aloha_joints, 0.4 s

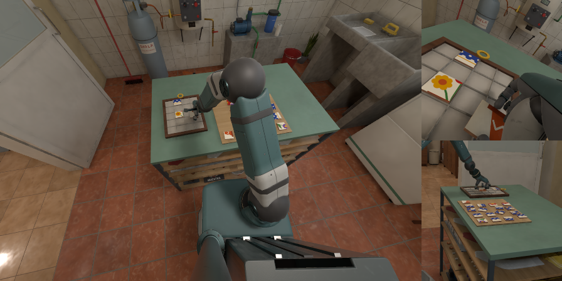R joints -24 38 109 -6 24, 590 267 43, -2 26 -96, 100 8 0, 29, tips 17 17 109, 16 77 108, 6 45 63. Torso joints 608. Base. Camera 7 172 723, 50 -1 -87, -2 -100 0
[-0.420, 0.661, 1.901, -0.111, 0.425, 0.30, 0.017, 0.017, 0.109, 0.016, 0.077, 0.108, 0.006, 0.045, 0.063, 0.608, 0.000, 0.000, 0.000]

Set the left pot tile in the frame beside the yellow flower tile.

[-0.555, 0.703, 1.844, -0.104, 0.445, 0.14, 0.017, 0.040, 0.099, 0.020, 0.055, 0.098, 0.006, 0.044, 0.063, 0.608, 0.000, 0.000, 0.000]
